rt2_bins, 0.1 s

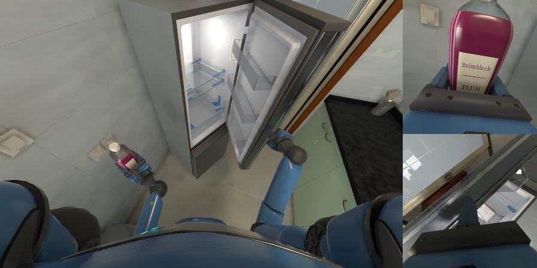R 548 -346 361, 89 0 -45, -41 41 -81, 0. L 382 374 326, 57 81 11, 82 -58 -1, 73. Base. Head 2 53. Camera 91 2 915, 61 2 -79, 3 -100 0

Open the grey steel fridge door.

0 132 110 128 129 126 131 255 128 128 128 128 128 128 66 128 128 128 128 128
